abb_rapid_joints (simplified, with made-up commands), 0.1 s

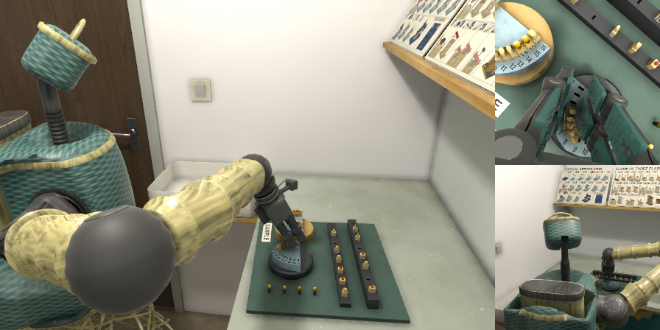R joints 124 45 65 128 -97 -63 68, 652 -84 84, 44 14 -89, 30 -95 0, 21. Torso joints 492. Base. Camera 555 -885 646, -2 91 -40, 100 0 -4
MoveAbsJ [123.9,44.6,64.7,128.3,-97.1,-62.9,67.7], v10, fine, tool0;
g_MoveTo 20.9;
Set_torso [492.0];
Set_base [0.0,0.0,0.0];

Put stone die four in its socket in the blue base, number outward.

MoveAbsJ [123.9,44.5,64.7,128.3,-97.1,-62.9,67.8], v10, fine, tool0;
g_MoveTo 22.5;
